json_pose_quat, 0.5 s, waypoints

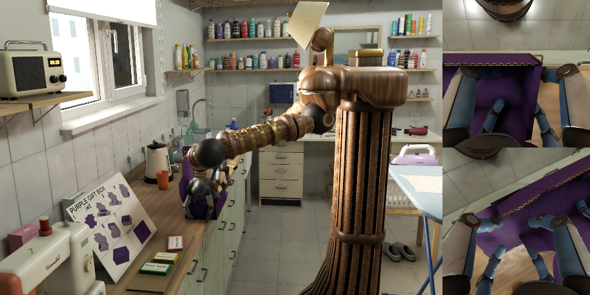R 596 -179 922, 19 31 -93, 90 33 29, 81, tips 0 -49 179, 49 0 179, -1 52 179, -49 0 179. L 593 89 902, 0 2 -100, -71 71 1, 93, tips 0 57 179, 56 2 179, -1 -56 179, -57 0 179. Base. Camera 177 1763 1631, 18 -96 -23, -98 -18 -3
{"right": {"position": [0.596, -0.179, 0.922], "rotation": [0.007, -0.547, -0.817, -0.184], "gripper": 0.081, "thumb": [0.000, -0.049, 0.179], "index": [0.049, 0.000, 0.179], "middle": [-0.001, 0.052, 0.179], "ring": [-0.049, 0.000, 0.179]}, "left": {"position": [0.593, 0.089, 0.902], "rotation": [0.004, -0.383, 0.924, 0.008], "gripper": 0.093, "thumb": [0.000, 0.057, 0.179], "index": [0.056, 0.002, 0.179], "middle": [-0.001, -0.056, 0.179], "ring": [-0.057, 0.000, 0.179]}, "base": [0.000, 0.000, 0.000]}

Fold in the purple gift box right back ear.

{"right": {"position": [0.592, -0.148, 0.915], "rotation": [-0.013, -0.380, -0.919, -0.106], "gripper": 0.077, "middle": [0.000, 0.049, 0.179], "ring": [-0.050, 0.000, 0.179]}, "left": {"position": [0.592, 0.091, 0.886], "rotation": [0.013, -0.385, 0.922, 0.032], "gripper": 0.100, "index": [0.061, -0.007, 0.182], "middle": [0.004, -0.062, 0.181]}}
